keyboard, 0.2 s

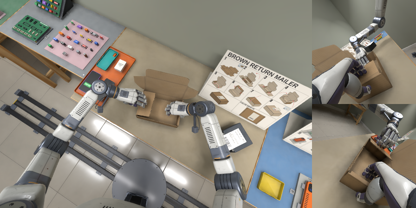R 124 829 199, -2 100 1, -97 -2 25, 53, tips 15 13 124, 20 81 125, 4 79 125, -12 81 121, -27 83 109. L -74 765 238, 45 89 -8, -87 46 16, 38, tips 15 -20 124, 21 -72 125, 4 -74 125, -13 -74 122, -27 -77 109. Base. Camera 1645, 2 95 31, 100 -2 0

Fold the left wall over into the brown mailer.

R> x15 middle 0 1 1 L> d6 f9 s1 i2 e3 j6 z2 index 0 -1 -1
